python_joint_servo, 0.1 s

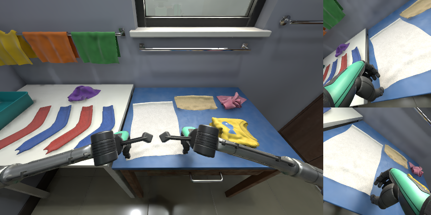R joints 52 48 -66 133 25 -91 78, 409 -96 803, -7 4 -100, 99 -8 -7, 28, tips 15 25 124, 21 68 125, 4 69 125, -12 69 122, -28 71 109. L joints 50 55 -66 138 25 -95 87, 390 136 804, -7 -4 -100, -96 -25 7, 28, tips 15 -25 124, 21 -69 125, 4 -69 125, -13 -68 122, -28 -71 110. Torso joints 205. Base. Head 0 33. Camera 164 0 1258, 73 0 -68, 0 -100 0
right.servo_j([0.899, 0.835, -1.157, 2.322, 0.440, -1.595, 1.360])
right.gripper.move(0.028)
right.move_thumb(0.015, 0.025, 0.124)
right.move_index(0.021, 0.068, 0.125)
right.move_middle(0.004, 0.069, 0.125)
right.move_ring(-0.012, 0.069, 0.122)
right.move_little(-0.028, 0.071, 0.109)
left.servo_j([0.872, 0.953, -1.153, 2.412, 0.439, -1.657, 1.521])
left.gripper.move(0.028)
left.move_thumb(0.015, -0.025, 0.124)
left.move_index(0.021, -0.069, 0.125)
left.move_middle(0.004, -0.069, 0.125)
left.move_ring(-0.013, -0.068, 0.122)
left.move_little(-0.028, -0.071, 0.110)
torso.move(0.205)
base.move(0.000, 0.000, 0.000)
head.move(-0.001, 0.577)

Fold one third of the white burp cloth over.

right.servo_j([0.895, 0.853, -1.192, 2.337, 0.388, -1.524, 1.291])
left.servo_j([0.863, 0.970, -1.196, 2.431, 0.362, -1.596, 1.454])
left.move_little(-0.028, -0.072, 0.110)
